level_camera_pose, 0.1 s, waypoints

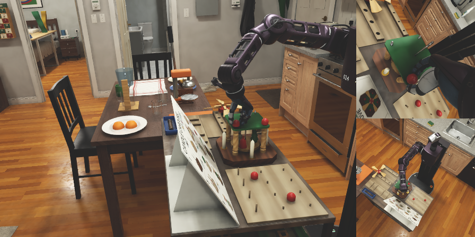R 193 451 962, -23 97 -12, 85 26 47, 33, tips 13 17 104, 20 62 105, 5 63 105, -8 34 56, -18 33 50. Base. Camera 617, -2 40 91, 100 5 0
R548613491477597488585526547033t500500500i500500500m500500500r500500500l500500500 B500500500

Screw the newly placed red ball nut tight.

R548613490477597489585526545028t500505500i500496500m500496500r500500499l500500499
